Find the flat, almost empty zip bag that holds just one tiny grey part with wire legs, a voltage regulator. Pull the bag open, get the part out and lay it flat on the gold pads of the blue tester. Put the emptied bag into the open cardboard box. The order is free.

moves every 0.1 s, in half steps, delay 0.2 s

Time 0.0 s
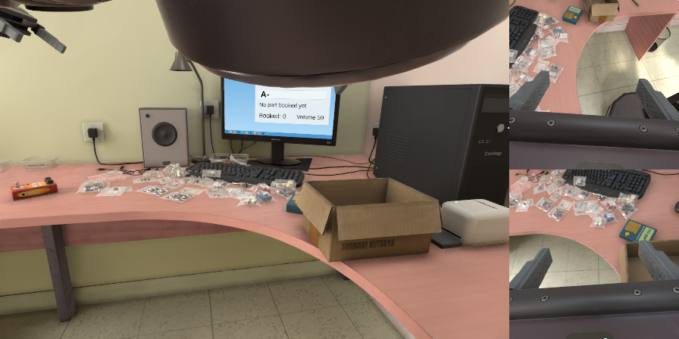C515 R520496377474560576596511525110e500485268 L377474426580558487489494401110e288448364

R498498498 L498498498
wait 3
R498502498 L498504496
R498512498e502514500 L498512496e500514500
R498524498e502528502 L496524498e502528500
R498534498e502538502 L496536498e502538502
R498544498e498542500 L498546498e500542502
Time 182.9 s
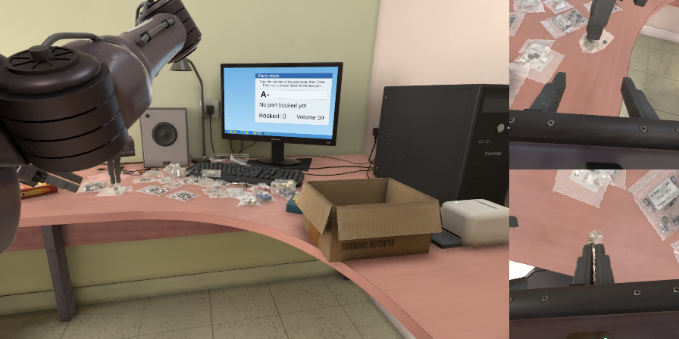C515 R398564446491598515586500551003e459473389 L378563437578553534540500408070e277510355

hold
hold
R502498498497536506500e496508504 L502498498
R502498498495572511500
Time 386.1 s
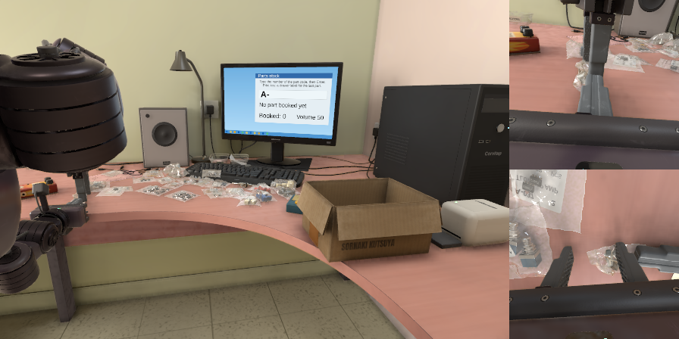C515 R371579451500600500535500406053e415491386 L374577439484503599599499516000e320574336

hold
hold
hold
hold
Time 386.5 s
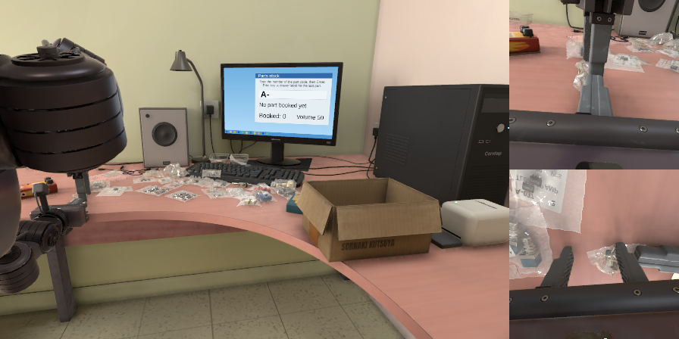C515 R371579451500600500535500406053e415491386 L374577439484503599599499516000e320574336

hold
hold
hold
hold
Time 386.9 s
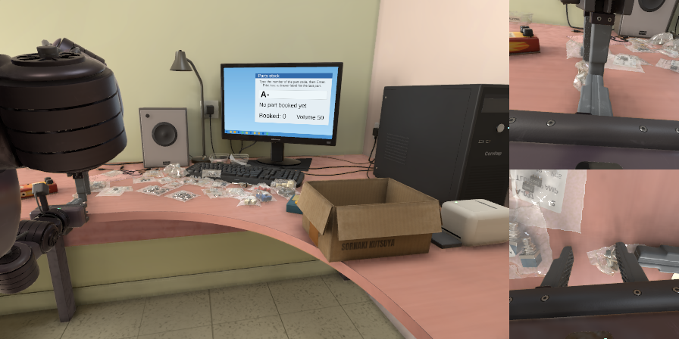C515 R371579451500600500535500406053e415491386 L374577439484503599599499516000e320574336

hold
hold
hold
hold
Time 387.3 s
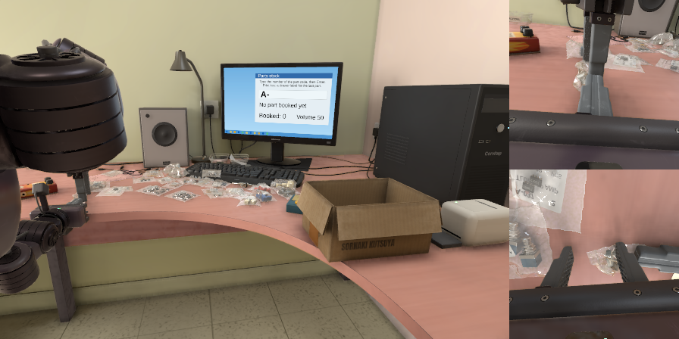C515 R371579451500600500535500406053e415491386 L374577439484503599599499516000e320574336

hold
hold
hold
hold
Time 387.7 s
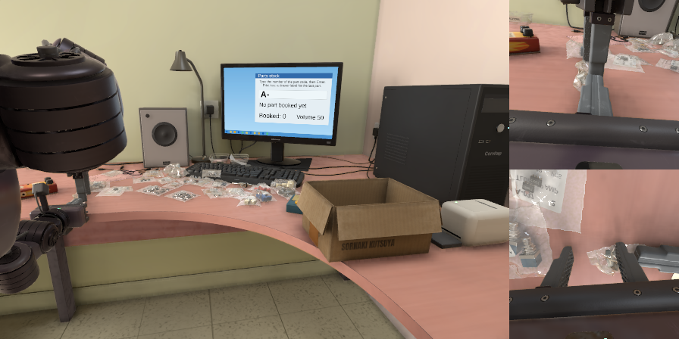C515 R371579451500600500535500406053e415491386 L374577439484503599599499516000e320574336

hold
hold
hold
hold
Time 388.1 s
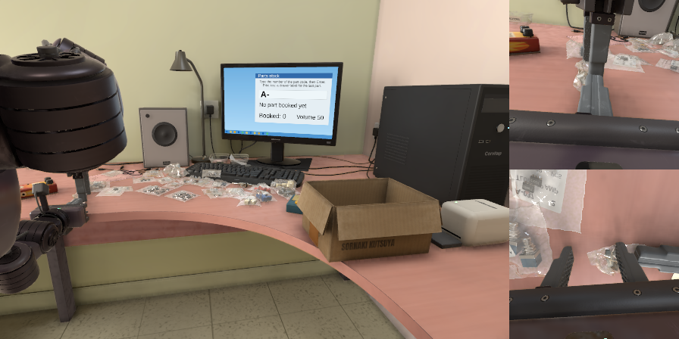C515 R371579451500600500535500406053e415491386 L374577439484503599599499516000e320574336

hold
hold
hold
hold
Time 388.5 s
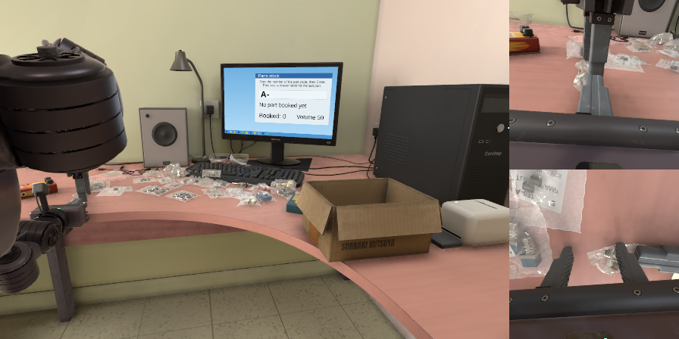C515 R371579451500600500535500406053e415491386 L374577439484503599599499516000e320574336

hold
hold
hold
hold
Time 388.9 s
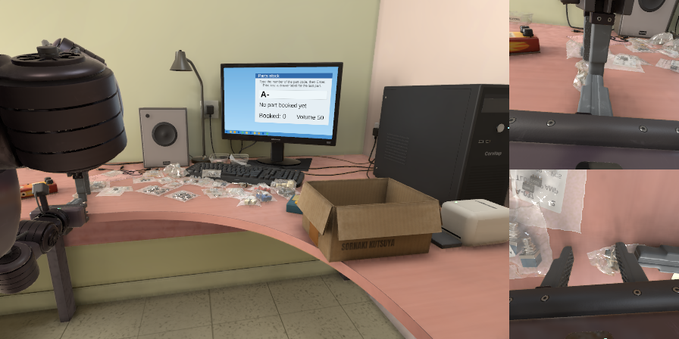C515 R371579451500600500535500406053e415491386 L374577439484503599599499516000e320574336

hold
hold
hold
hold
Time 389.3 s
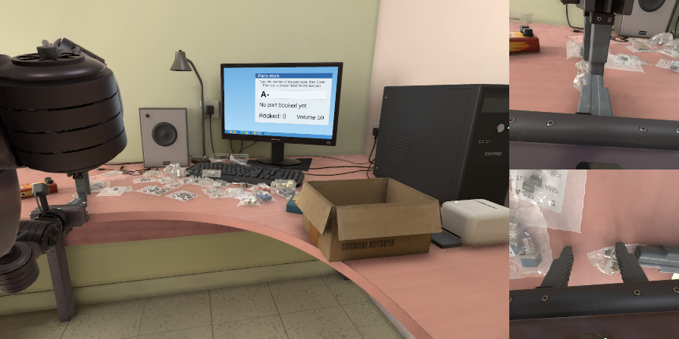C515 R371579451500600500535500406053e415491386 L374577439484503599599499516000e320574336

hold
hold
hold
hold
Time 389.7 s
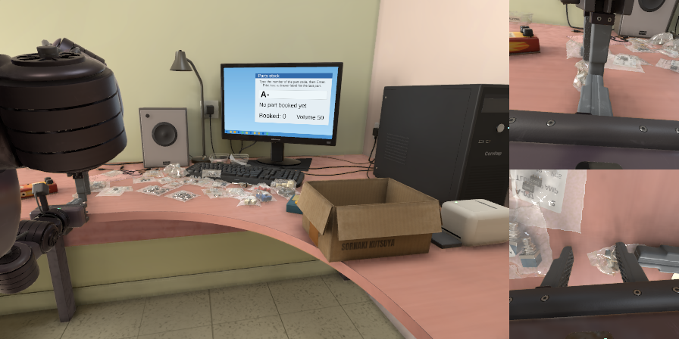C515 R371579451500600500535500406053e415491386 L374577439484503599599499516000e320574336

hold
hold
hold
hold
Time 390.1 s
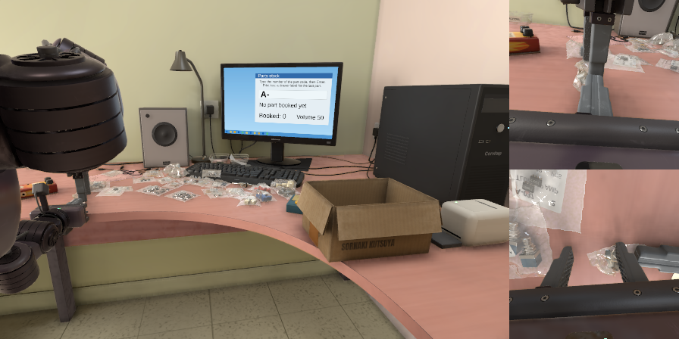C515 R371579451500600500535500406053e415491386 L374577439484503599599499516000e320574336

hold
hold
hold
hold
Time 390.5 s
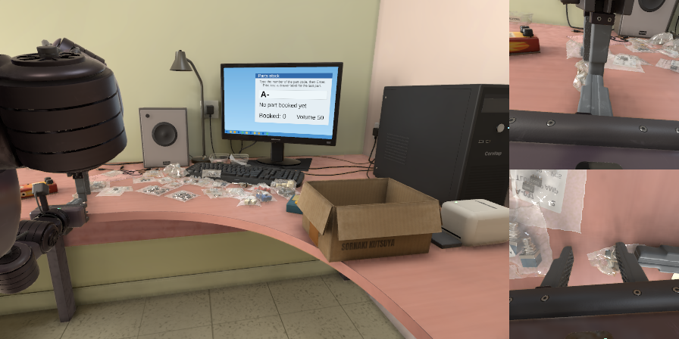C515 R371579451500600500535500406053e415491386 L374577439484503599599499516000e320574336

hold
hold
hold
hold
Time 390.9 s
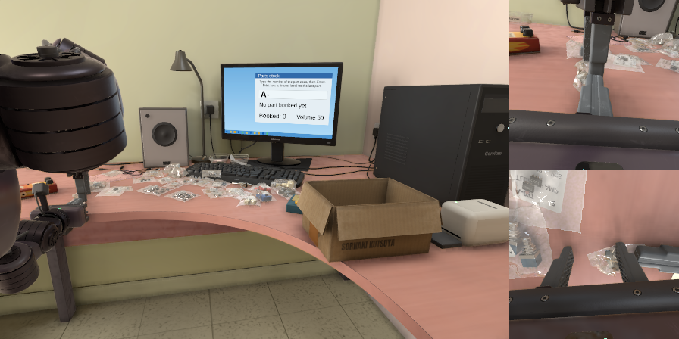C515 R371579451500600500535500406053e415491386 L374577439484503599599499516000e320574336

hold
hold
hold
hold
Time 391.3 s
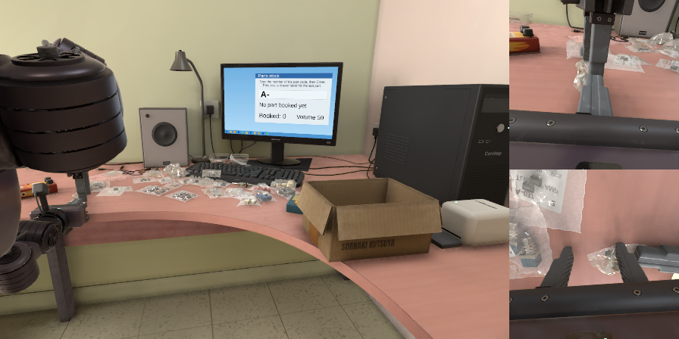C515 R371579451500600500535500406053e415491386 L374577439484503599599499516000e320574336

hold
R502498498500498500491
R500498498500496500500
R500500498
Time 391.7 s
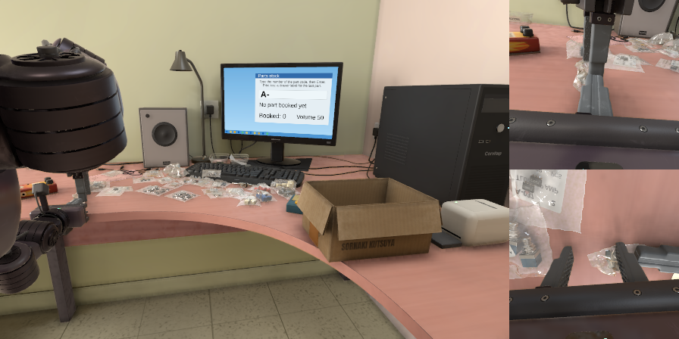C515 R371579451500600500536500407053e415491386 L374577439484503599599499516000e320574336

R502500498500498500500
hold
hold
hold
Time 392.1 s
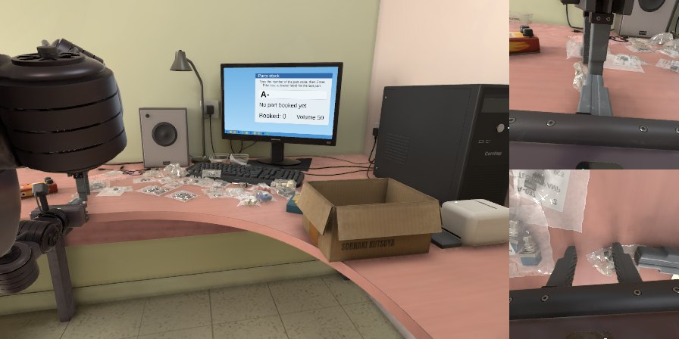C515 R371579451500600500537500407044e415491386 L374577439484503599599499516000e320574336

hold
hold
hold
hold
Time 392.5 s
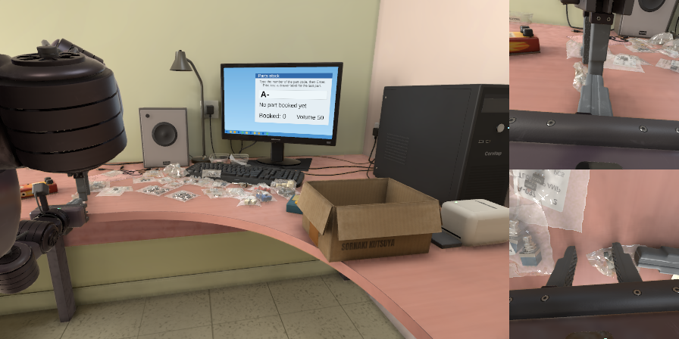C515 R371579451500600500537500407044e415491386 L374577439484503599599499516000e320574336

hold
hold
hold
hold
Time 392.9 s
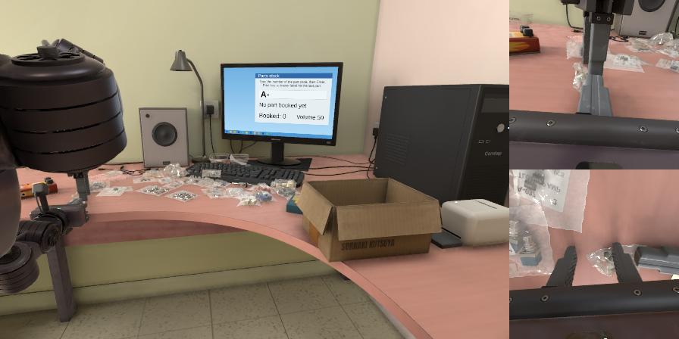C515 R371579451500600500537500407044e415491386 L374577439484503599599499516000e320574336

hold
hold
hold
hold
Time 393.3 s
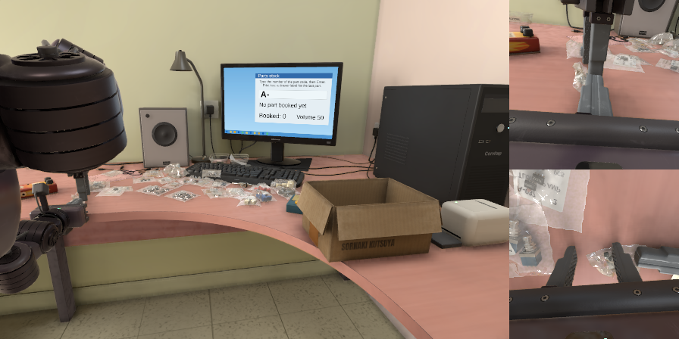C515 R371579451500600500537500407044e415491386 L374577439484503599599499516000e320574336

hold
hold
hold
hold
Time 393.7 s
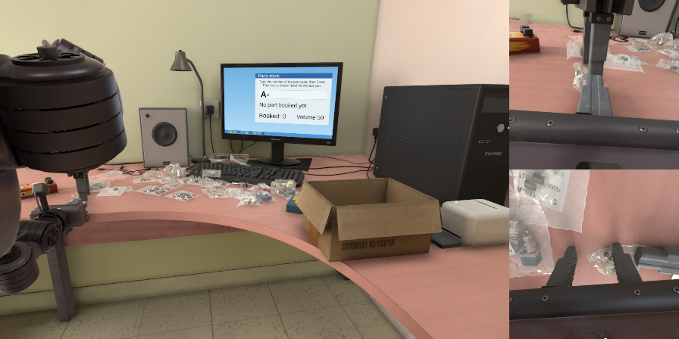C515 R371579451500600500537500407044e415491386 L374577439484503599599499516000e320574336

hold
hold
hold
hold
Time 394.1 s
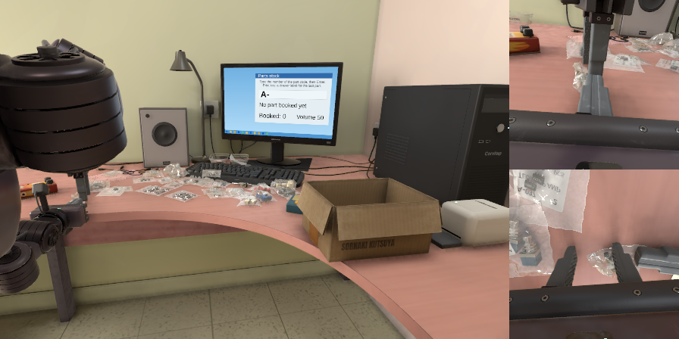C515 R371579451500600500537500407044e415491386 L374577439484503599599499516000e320574336

hold
hold
hold
hold
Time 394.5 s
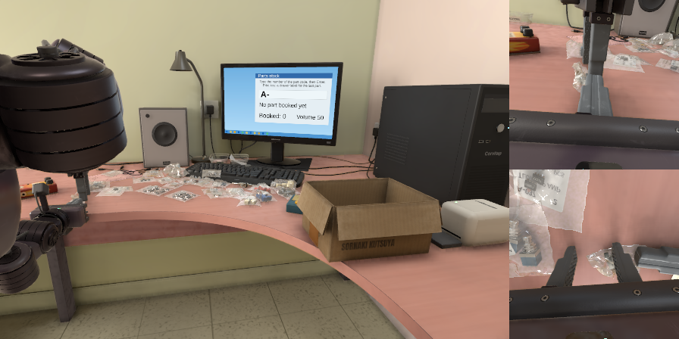C515 R371579451500600500537500407044e415491386 L374577439484503599599499516000e320574336

hold
hold
hold
hold
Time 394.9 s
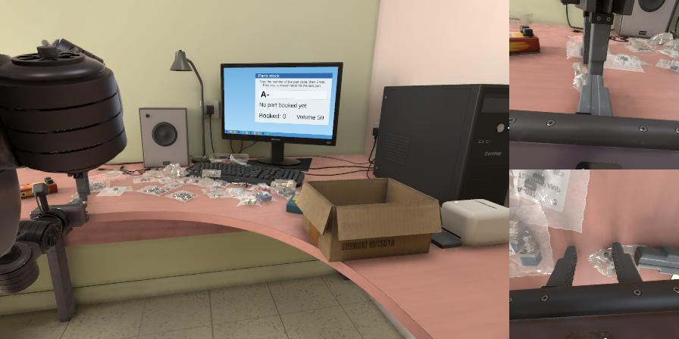C515 R371579451500600500537500407044e415491386 L374577439484503599599499516000e320574336

hold
hold
hold
hold
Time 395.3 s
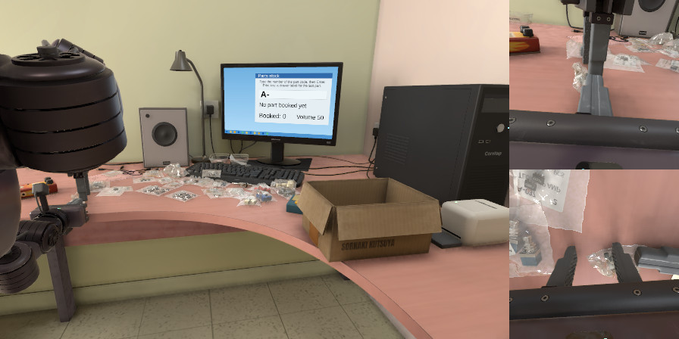C515 R371579451500600500537500407044e415491386 L374577439484503599599499516000e320574336

hold
hold
hold
hold
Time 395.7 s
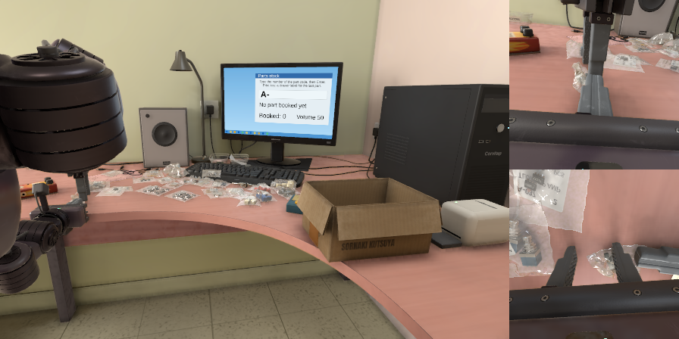C515 R371579451500600500537500407044e415491386 L374577439484503599599499516000e320574336

hold
hold
hold
hold
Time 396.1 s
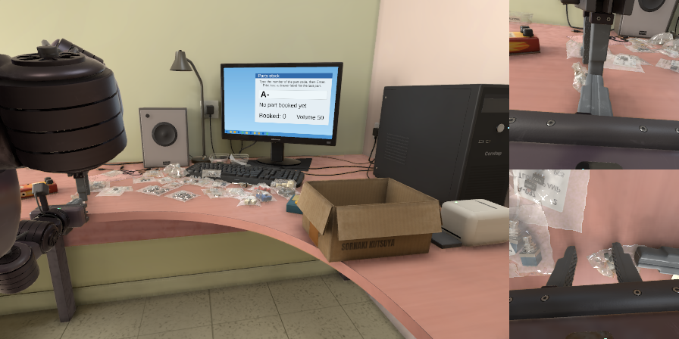C515 R371579451500600500537500407044e415491386 L374577439484503599599499516000e320574336

hold
hold
hold
hold
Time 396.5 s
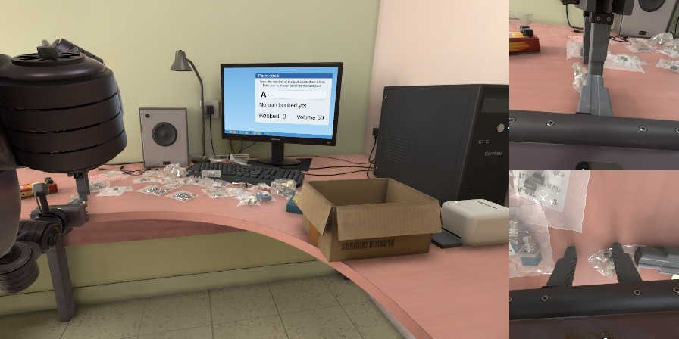C515 R371579451500600500537500407044e415491386 L374577439484503599599499516000e320574336

hold
hold
hold
hold
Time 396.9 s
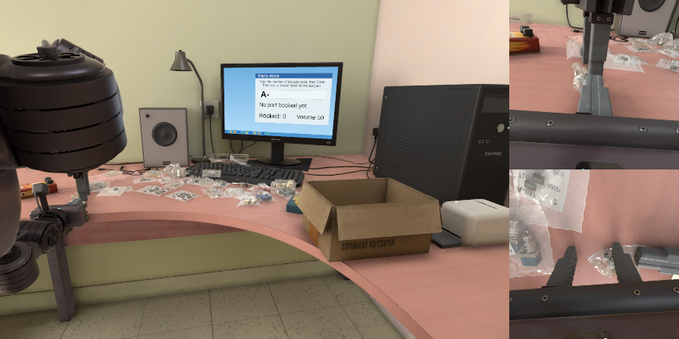C515 R371579451500600500537500407044e415491386 L374577439484503599599499516000e320574336

hold
hold
hold
hold
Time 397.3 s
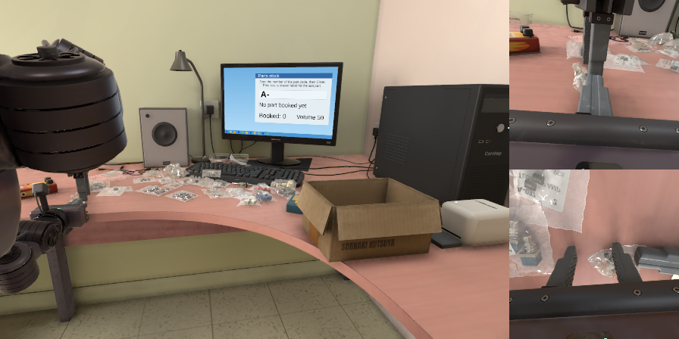C515 R371579451500600500537500407044e415491386 L374577439484503599599499516000e320574336

hold
hold
hold
hold
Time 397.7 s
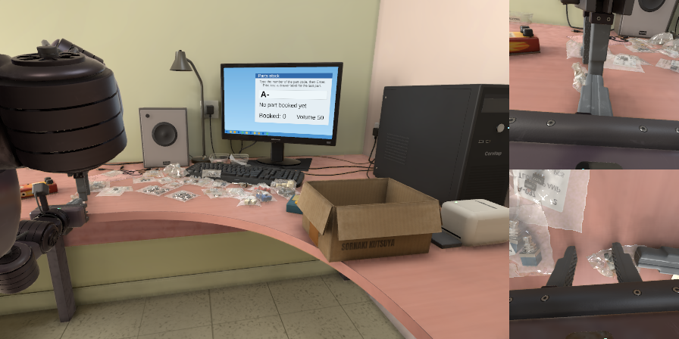C515 R371579451500600500537500407044e415491386 L374577439484503599599499516000e320574336

hold
hold
hold
hold
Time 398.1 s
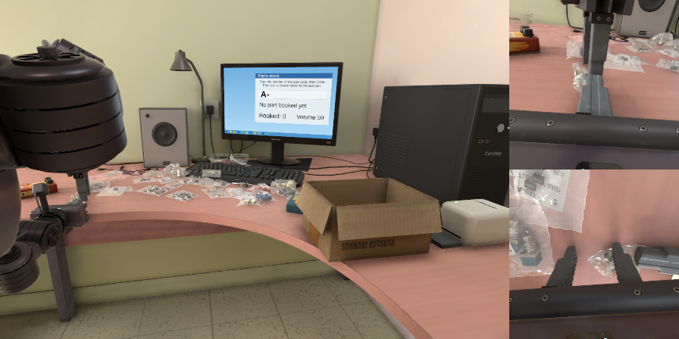C515 R371579451500600500537500407044e415491386 L374577439484503599599499516000e320574336

hold
hold
R510498497 L510502497
R521498494 L521502496
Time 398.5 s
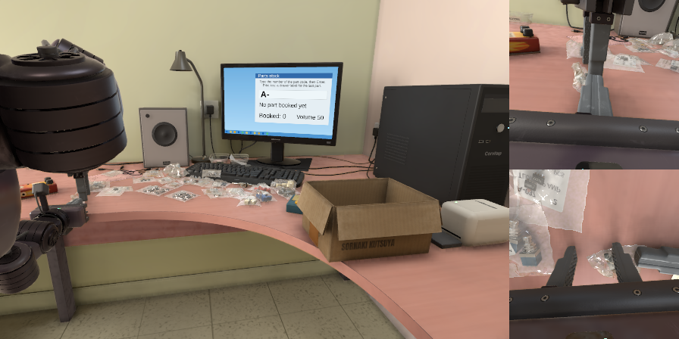C515 R371579451500600500537500407044e415491386 L374577439484503599599499516000e320574336

R525498495e521496510 L525502495
R525498495e519502510 L525502495
R523500495e515502508 L525502495
R523500495e519500508 L525502495
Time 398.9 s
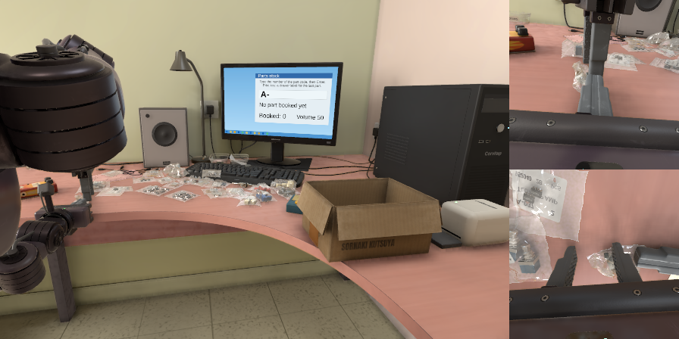C515 R376579451500600500537500407044e419489388 L379577439484503599599499516000e324574337

R523498495e521500508 L523502495
R523498495e521502508 L525502495
R523500495 L525502495e521498512
R523500495 L525502495e518496516
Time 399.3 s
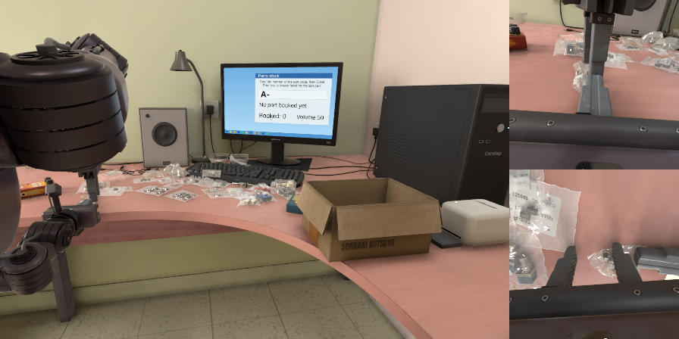C515 R380579450500600500537500407044e425488390 L384577438484503599599499516000e329574337

R523498495 L523502496e519496514
R523498495e521504506 L523502496e519498510
R523498495 L525502495e521498510
R523500495 L525502495e521496510
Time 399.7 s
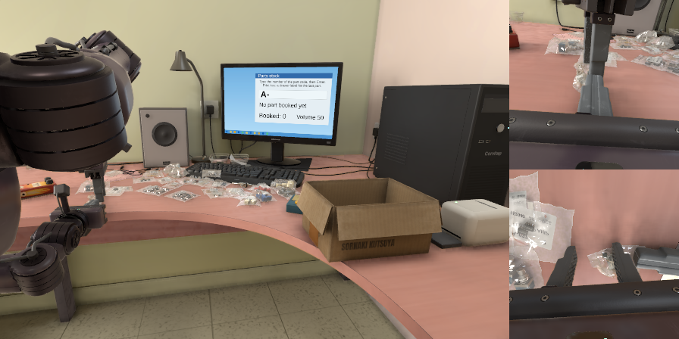C515 R385579450500600500537500407044e431487392 L388577438484503599599499516000e332574340

R523500495 L523502495e521496508
R523498495 L523502495e519498508
R523498495 L525502495e521498508
R521498496 L523502495e519498506
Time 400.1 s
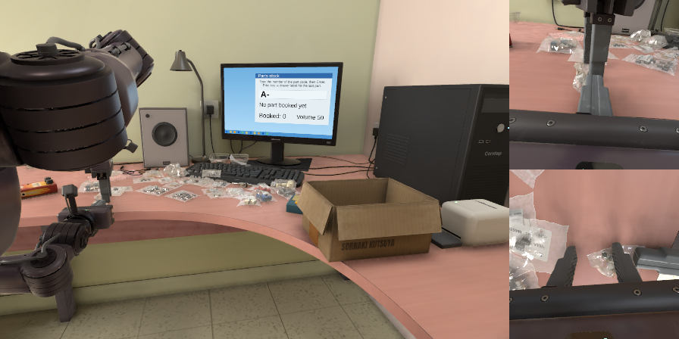C515 R390579449500600500537500407044e436485393 L393577437484503599599499516000e336573342

hold
R502498496
R500500496 L502502498
hold
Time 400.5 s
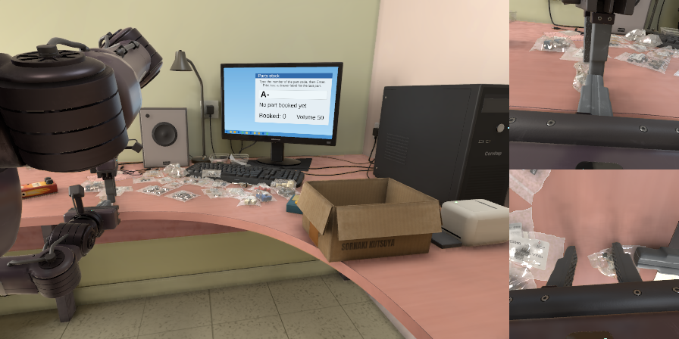C515 R392579449500600500537500407044e439485393 L395577437484503599599499516000e339573343

hold
hold
R498500498
hold
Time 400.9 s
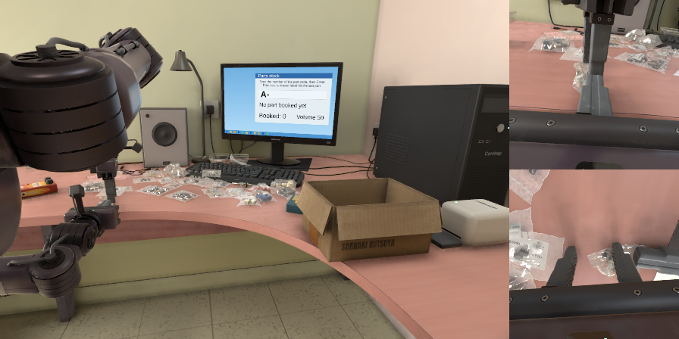C515 R392579449500600500537500407044e439485393 L395577437484503599599499516000e339573343

hold
hold
hold
hold
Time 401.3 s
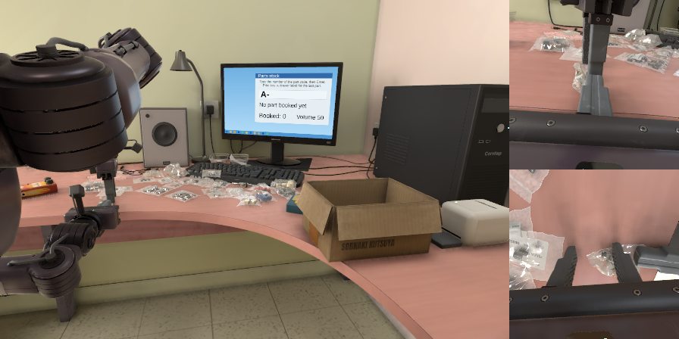C515 R392579449500600500537500407044e439485393 L396577437484503599599499516000e339573343

hold
hold
hold
hold
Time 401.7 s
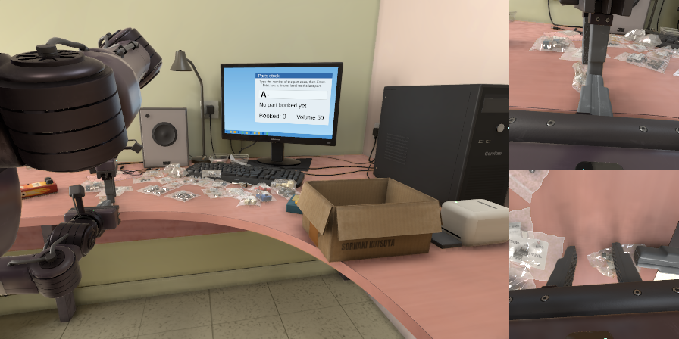C515 R392579449500600500537500407044e439485393 L396577437484503599599499516000e339573343

hold
hold
hold
hold
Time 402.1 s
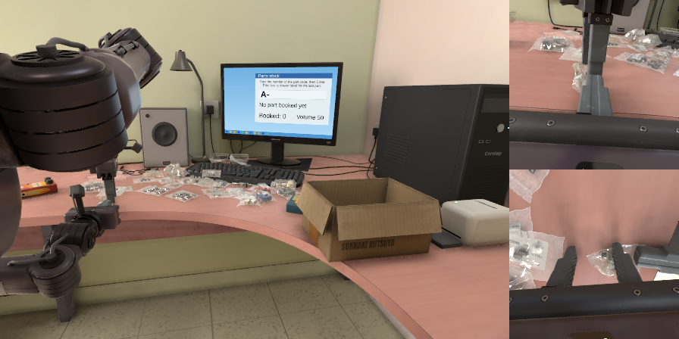C515 R392579449500600500537500407044e439485393 L396577437484503599599499516000e339573343

hold
hold
hold
hold
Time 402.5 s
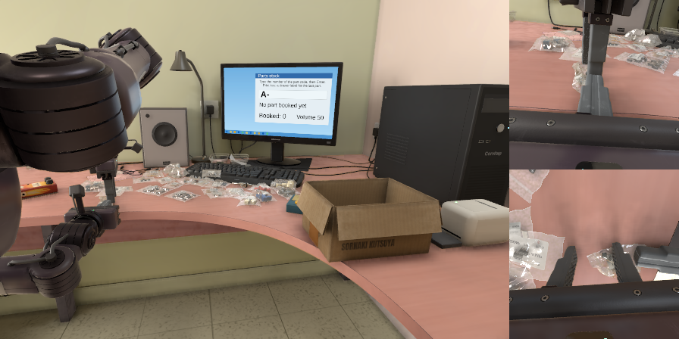C515 R392579449500600500537500407044e439485393 L396577437484503599599499516000e339573343

hold
hold
hold
hold
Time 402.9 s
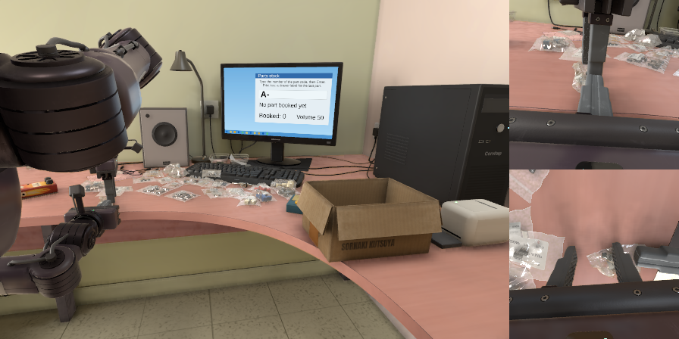C515 R392579449500600500537500407044e439485393 L396577437484503599599499516000e339573343

hold
hold
hold
hold
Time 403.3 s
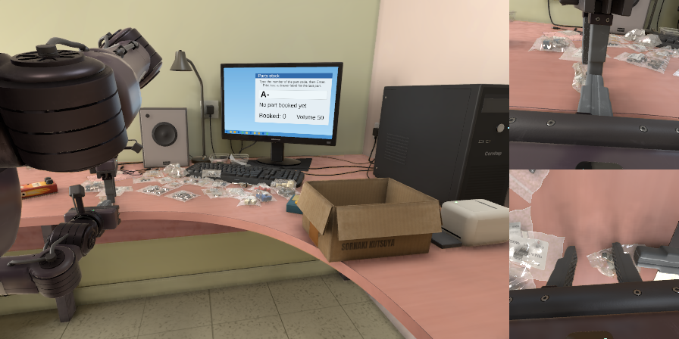C515 R392579449500600500537500407044e439485393 L396577437484503599599499516000e339573343

hold
hold
hold
hold
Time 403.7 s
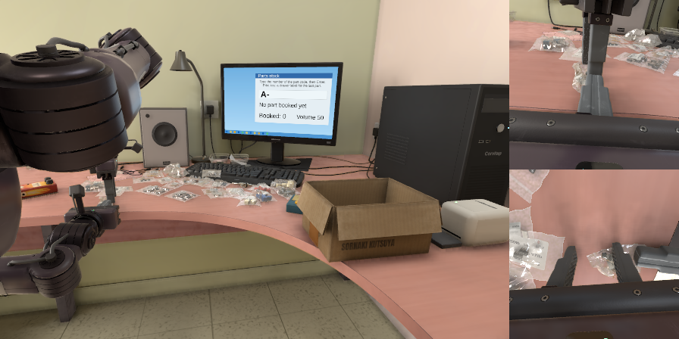C515 R392579449500600500537500407044e439485393 L396577437484503599599499516000e339573343

hold
hold
hold
hold
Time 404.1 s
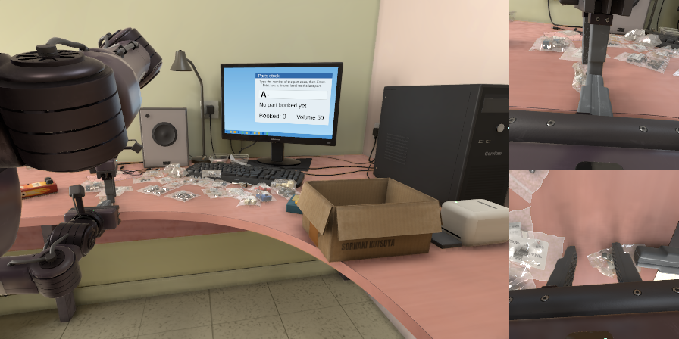C515 R392579449500600500537500407044e439485393 L396577437484503599599499516000e339573343

hold
hold
hold
hold
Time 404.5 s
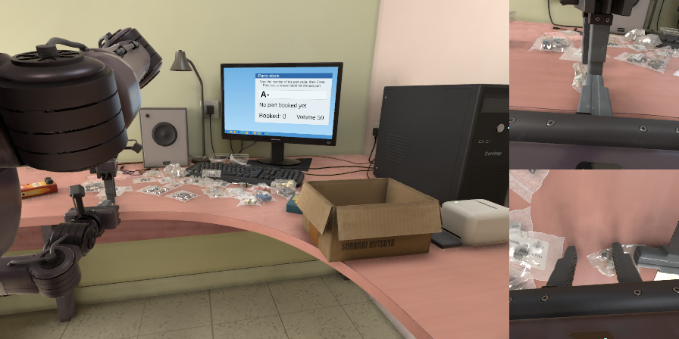C515 R392579449500600500537500407044e439485393 L396577437484503599599499516000e339573343

hold
hold
hold
hold
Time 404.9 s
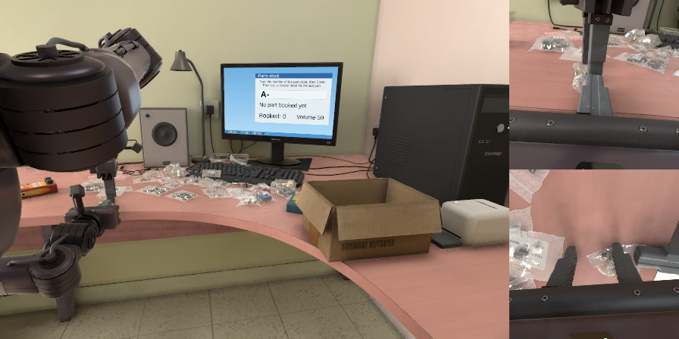C515 R392579449500600500537500407044e439485393 L396577437484503599599499516000e339573343

hold
hold
hold
hold
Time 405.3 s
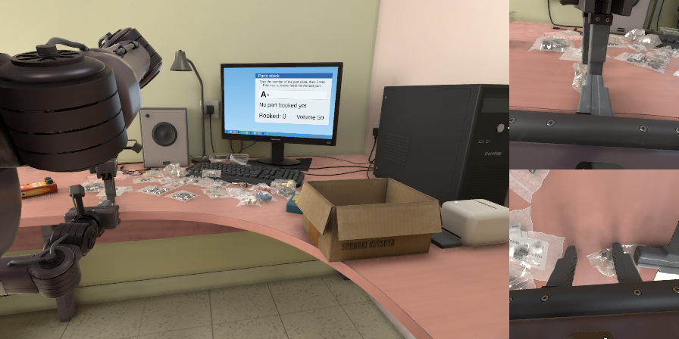C515 R392579449500600500537500407044e439485393 L396577437484503599599499516000e339573343

hold
hold
hold
hold
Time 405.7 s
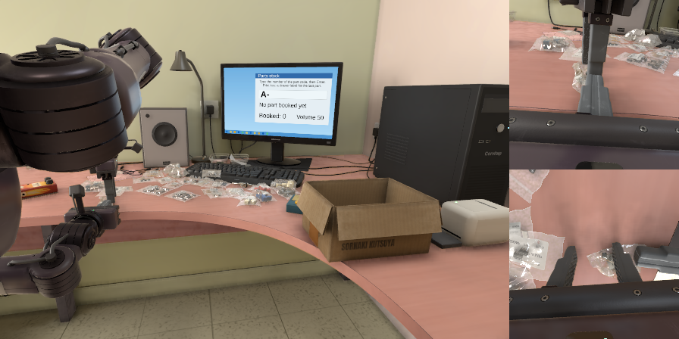C515 R392579449500600500537500407044e439485393 L396577437484503599599499516000e339573343

hold
hold
hold
hold
